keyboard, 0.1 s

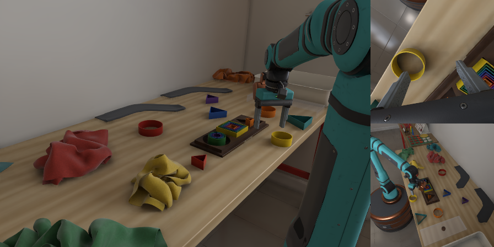R 296 390 929, -1 100 0, -98 -1 -18, 82. Camera 462, 1 39 92, 100 -3 0

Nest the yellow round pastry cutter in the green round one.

> d11 f3 w2
